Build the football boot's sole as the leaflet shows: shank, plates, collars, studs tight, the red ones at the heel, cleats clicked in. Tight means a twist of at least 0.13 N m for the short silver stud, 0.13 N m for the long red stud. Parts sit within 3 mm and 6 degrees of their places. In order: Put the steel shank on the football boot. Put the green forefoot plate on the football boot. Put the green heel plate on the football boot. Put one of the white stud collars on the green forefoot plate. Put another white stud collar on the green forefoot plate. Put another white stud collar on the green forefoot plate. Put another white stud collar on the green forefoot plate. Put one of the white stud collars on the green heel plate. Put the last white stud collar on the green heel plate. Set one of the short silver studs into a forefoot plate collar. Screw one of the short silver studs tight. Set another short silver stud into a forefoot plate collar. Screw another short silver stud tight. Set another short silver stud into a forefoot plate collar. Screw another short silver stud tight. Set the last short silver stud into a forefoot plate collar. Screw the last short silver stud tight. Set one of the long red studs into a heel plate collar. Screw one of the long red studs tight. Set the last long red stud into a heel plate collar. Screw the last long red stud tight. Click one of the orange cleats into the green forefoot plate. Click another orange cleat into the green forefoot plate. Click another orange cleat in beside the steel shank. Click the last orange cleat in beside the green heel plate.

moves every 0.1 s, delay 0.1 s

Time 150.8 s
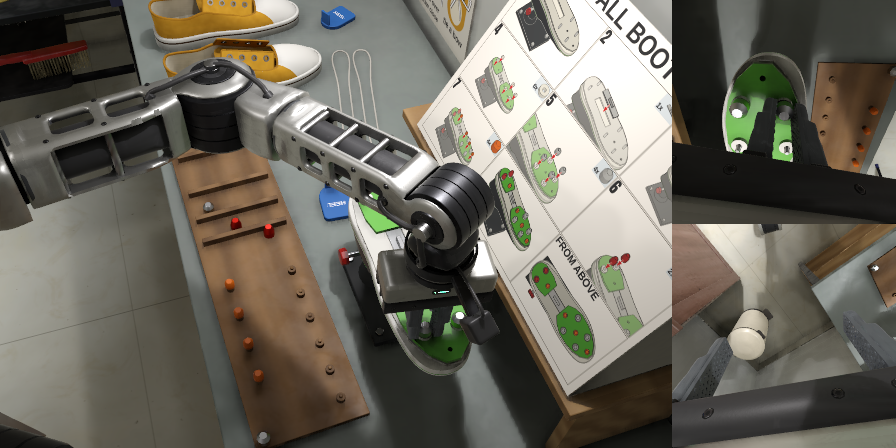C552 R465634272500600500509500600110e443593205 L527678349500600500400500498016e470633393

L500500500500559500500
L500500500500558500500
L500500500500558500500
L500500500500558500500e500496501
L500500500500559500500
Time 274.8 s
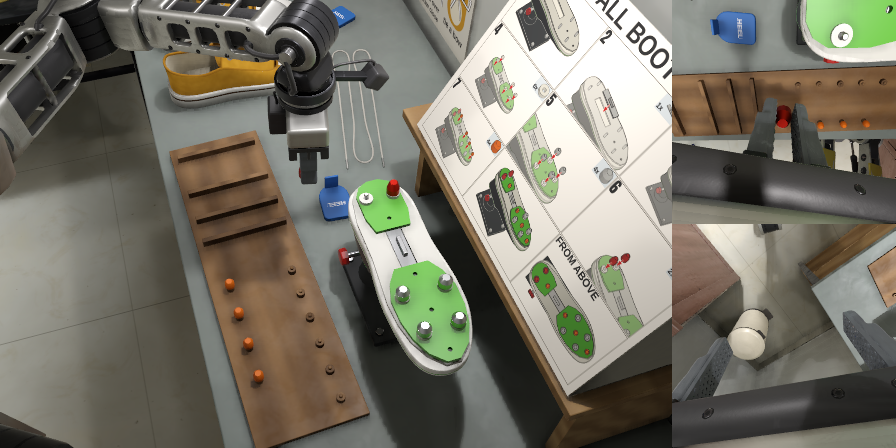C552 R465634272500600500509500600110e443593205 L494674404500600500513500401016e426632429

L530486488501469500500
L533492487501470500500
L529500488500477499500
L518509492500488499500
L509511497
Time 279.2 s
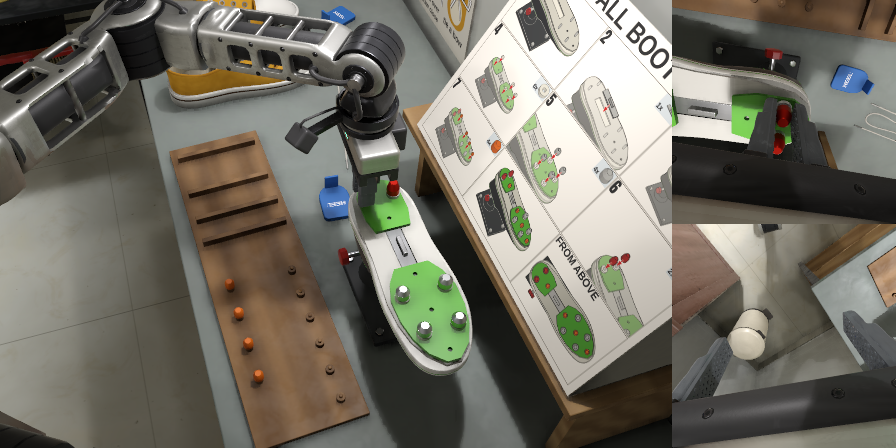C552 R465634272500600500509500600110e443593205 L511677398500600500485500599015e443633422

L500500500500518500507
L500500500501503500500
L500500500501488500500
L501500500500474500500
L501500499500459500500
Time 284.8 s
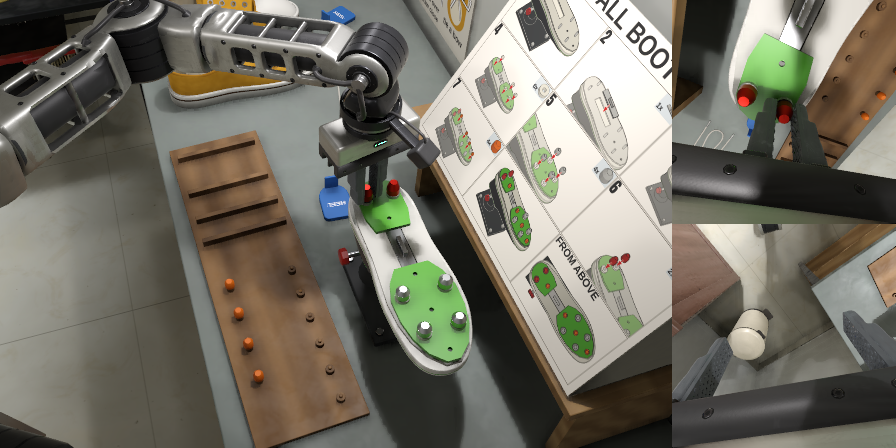C552 R465634272500600500509500600110e443593205 L512677398500600500408500460016e444634421

L500500499500555500500
L500500499500555500500
L500500499500554500500
L500500499500554500500
L500500499500555500500
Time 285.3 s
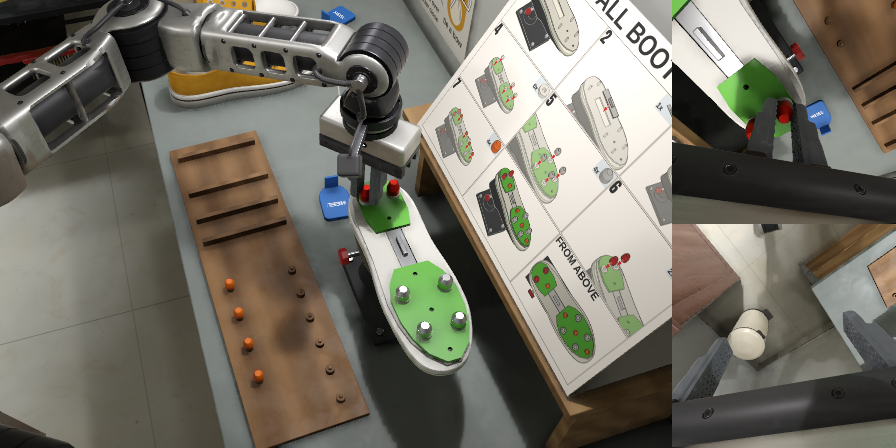C552 R465634272500600500509500600110e443593205 L512677398500600500419500559016e444633421

L500500499500555500500
L500500500500553500500
L500500500500543500500e500497501
L500500500500530500510
L500500500500516500507
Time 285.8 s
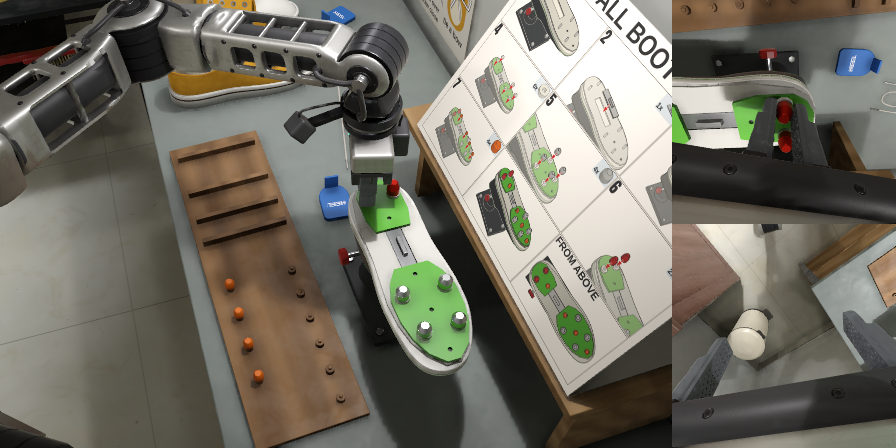C552 R465634272500600500509500600110e443593205 L512677398500600500504500600016e444633421

hold
hold
L500500500500498500500
L500500500500488500500
L500500500500474500500
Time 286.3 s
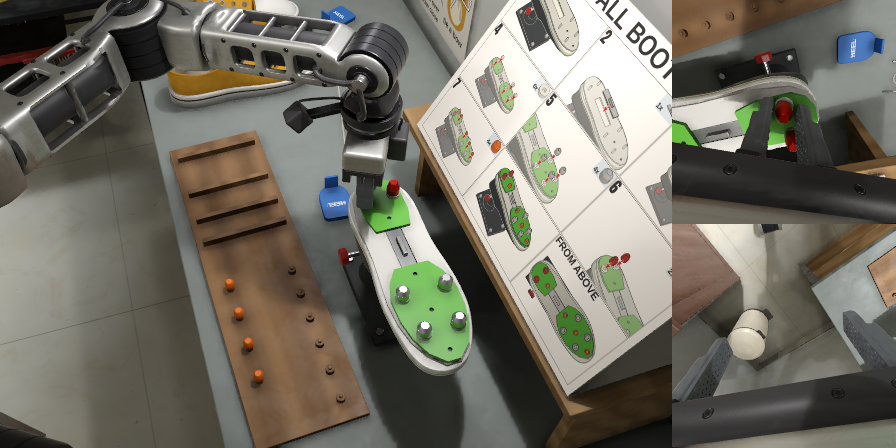C552 R465634272500600500509500600110e443593205 L512677398500600500517500599023e444633421

L500500500500459500500
L500500500500448500500
L500500500500443500500
L500500500500441500500
L500500500500441500500e501498500
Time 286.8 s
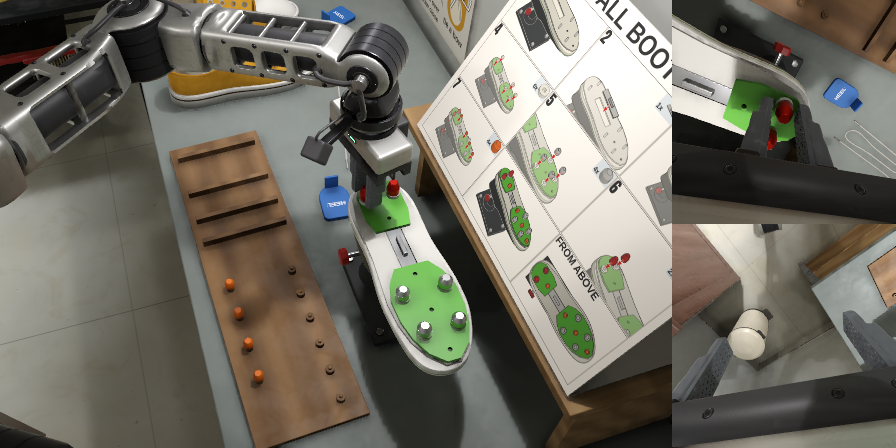C552 R465634272500600500509500600110e443593205 L512677398500600500440500580023e444633421

L500500500500442500500
L500500500500442500500
L500500500500441500500
L500500500500441500500
L500500500500442500500
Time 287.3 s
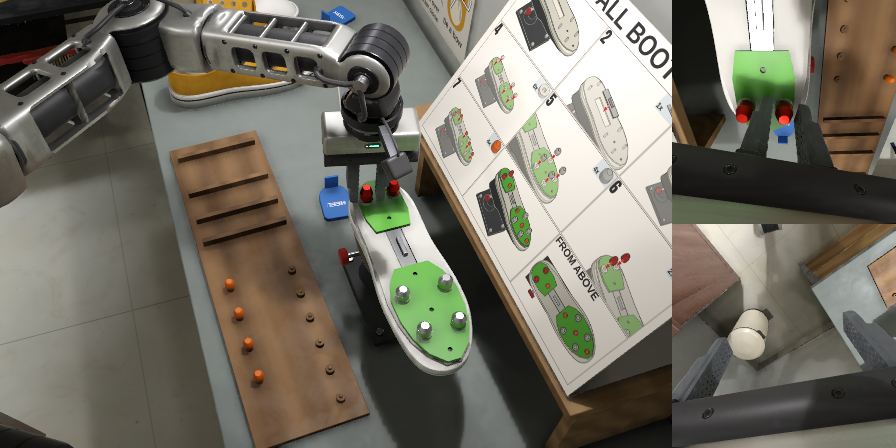C552 R465634272500600500509500600110e443593205 L512677398500600500402500481023e444633421

L500500500500442500500
L500500500500441500500e499498501
L500500500500441500500
L500500500500442500500
L500500500500442500500
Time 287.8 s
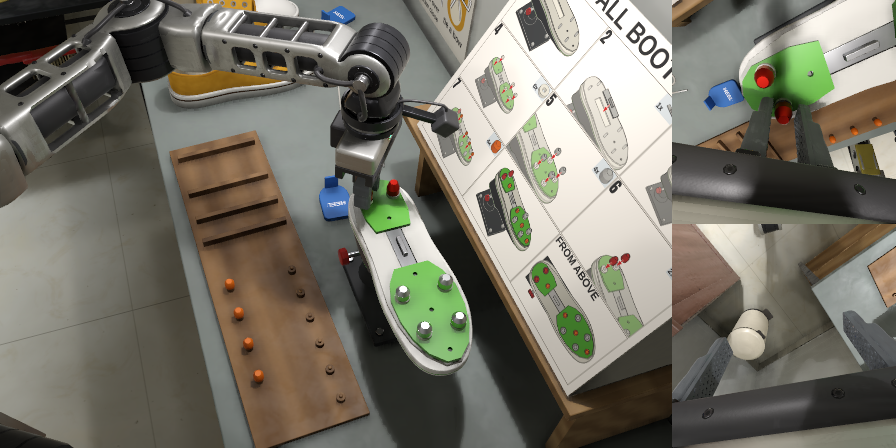C552 R465634272500600500509500600110e443593205 L512677398500600500475500403023e444633421

L500500500501442500500
L500500500501442500500
L500500500500441500500e499498501
L500500500500441500500
L500500500500442500500
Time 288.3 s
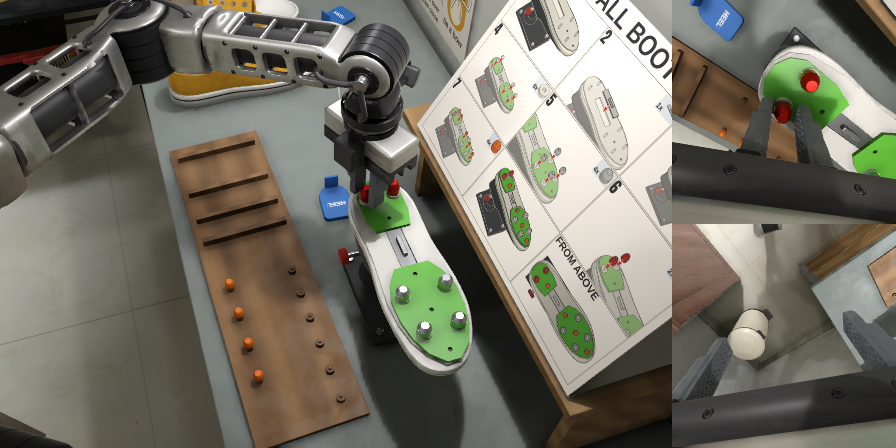C552 R465634272500600500509500600110e443593205 L512678398500600500576500435023e444633421

L500501500500442500500
L500500500500441500500
L500500500500441500500
L500500500500444500500
L500500500500454500500
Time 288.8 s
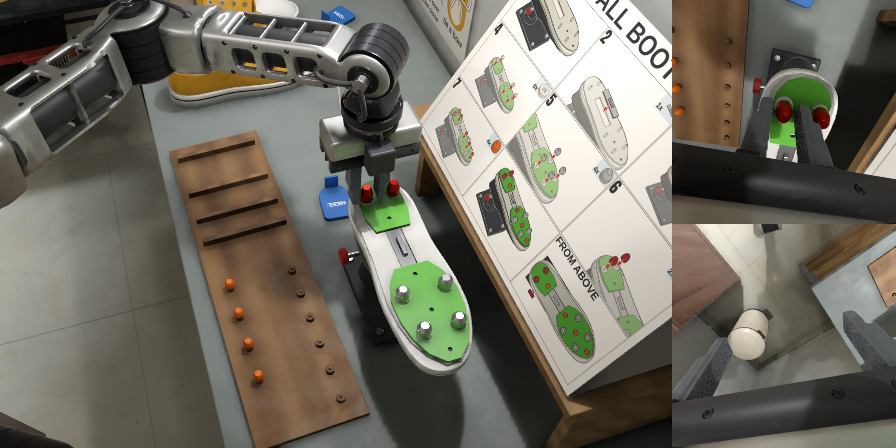C552 R465634272500600500509500600110e443593205 L512678398500600500591500541023e444634421

L500500500500467500486e499497501
L500500500500483500500
L500499500500495500500
hold
hold
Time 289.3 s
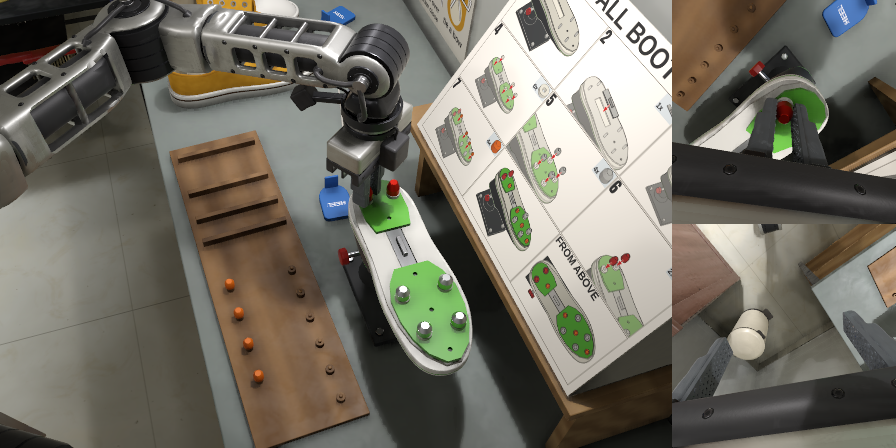C552 R465634272500600500509500600110e443593205 L512678398500600500559500581016e444633421

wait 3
L499499500
hold
hold
L499498500500512500500
L499498500500527500500
L499498500500541500500
L499499500500553500500
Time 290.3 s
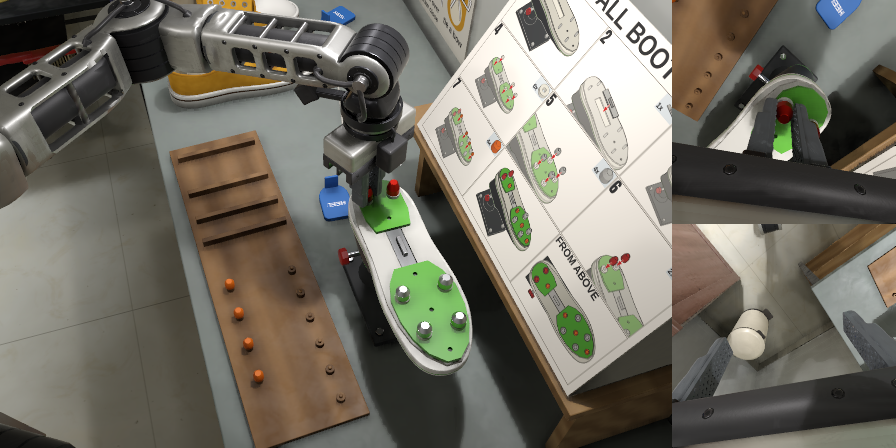C552 R465634272500600500509500600110e443593205 L512678398500600500574500567016e444633421

L499499500500558500500
L500499500500559500500
L500499500500559500500
L500498500500558500500
L500498500500558500500e499496501
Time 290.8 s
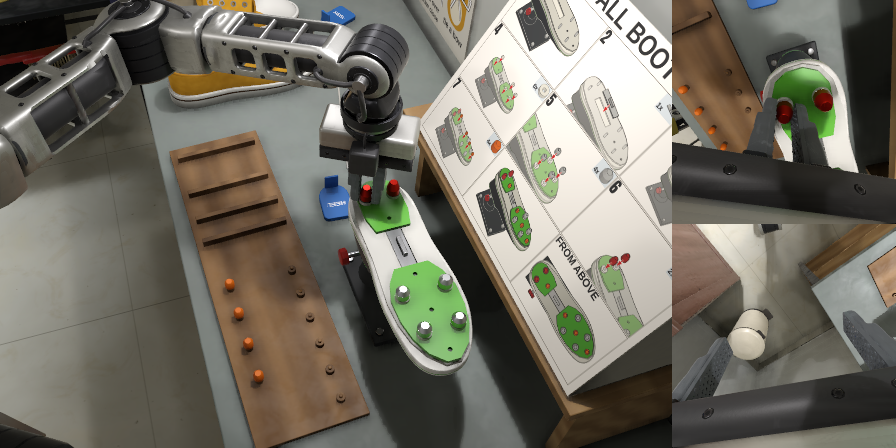C552 R465634272500600500509500600110e443593205 L512678398500600500595500468016e444634421

L500498500500559500500
L500499500500559500500
L500499500500558500500
L500499500500558500500
L500499500500559500500
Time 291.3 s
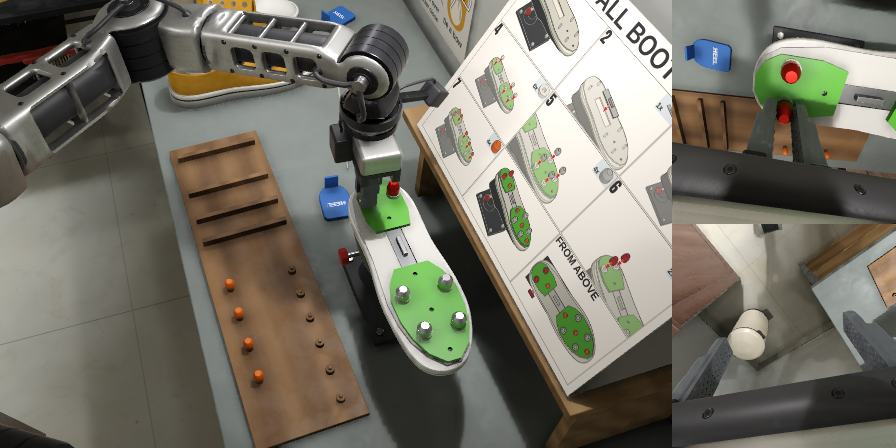C552 R465634272500600500509500600110e443593205 L512678398500600500512500401016e444633421

L500499500500559500500
L500498500500558500500
L500499500500558500500
L500499499500558500500e499497501
L500499499500558500500
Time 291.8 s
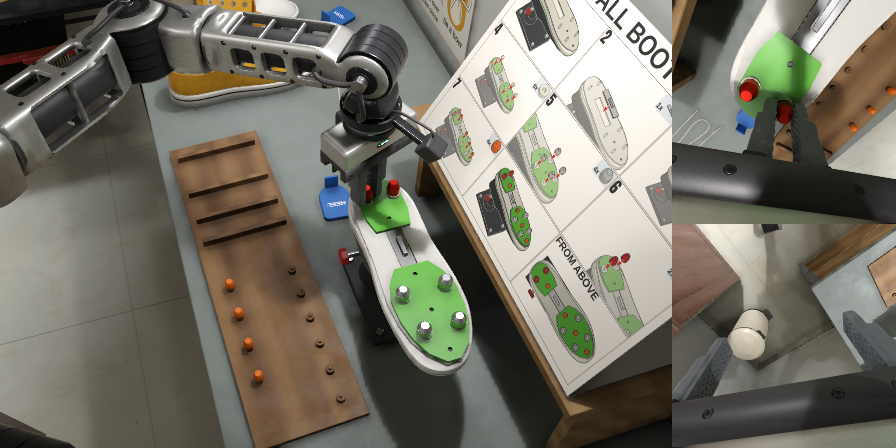C552 R465634272500600500509500600110e443593205 L512678398500600500416500446016e444634421

L500499499500559500500
L500499499500559500500
L500498499500559501500
L499498499500558501500
L499499499500558500500
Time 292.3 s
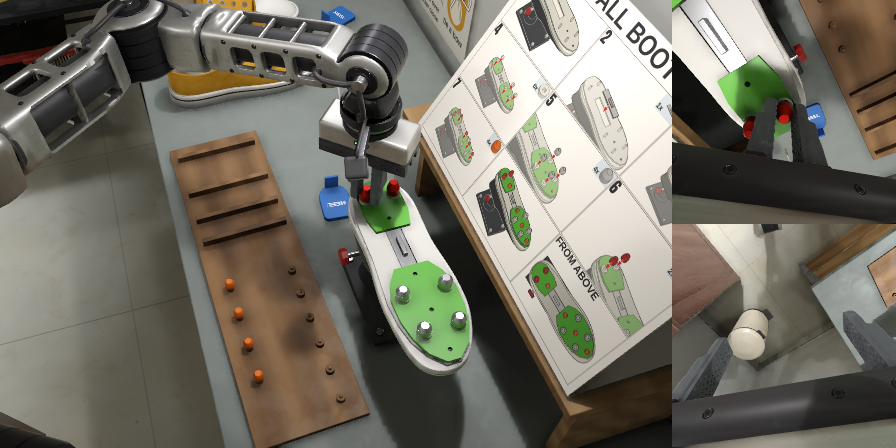C552 R465634272500600500509500600110e443593205 L512678398500600500415500552016e444633421

L499499499500559500500
L499499500500557500500e500496501
L499499500500546501500
L499499500500533501510
L499498500500517500507
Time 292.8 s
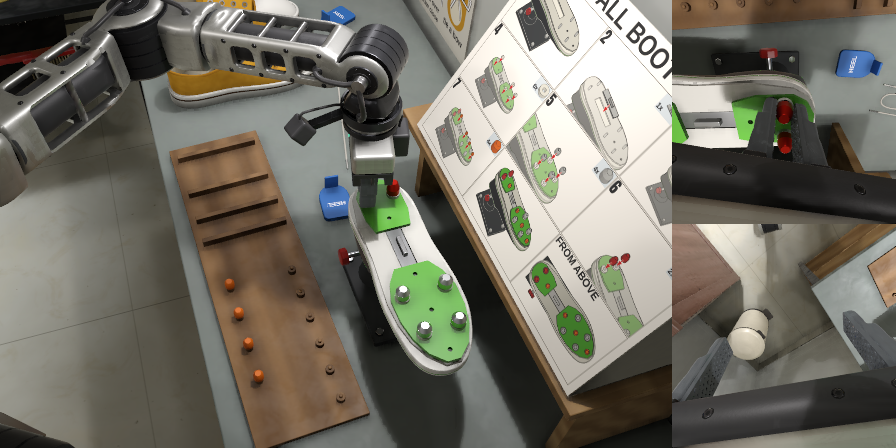C552 R465634272500600500509500600110e443593205 L512678398500600500502500600016e444632421

L500499500500505500500
hold
L500501500500498500500
L499500500500487500500
L500500500500474500500
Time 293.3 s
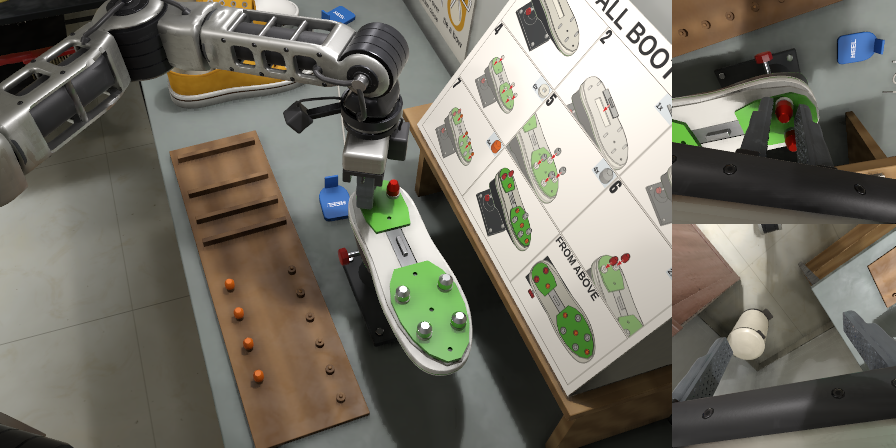C552 R465634272500600500509500600110e443593205 L512677398500600500516500599023e444632421

L500500500500459500500
L500500500500448500500
L500500500500443500500
L500500500500442500500
L500500500500441500500
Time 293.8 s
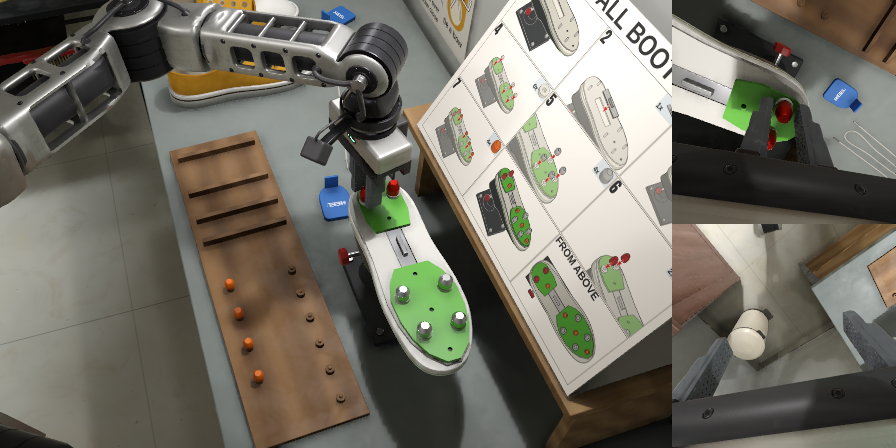C552 R465634272500600500509500600110e443593205 L512677398500600500440500580023e444633421

L500500500500441500500e499498501
L500500500500442500500
L500500500500442500500
L500500500500442500500
L500500500500441500500
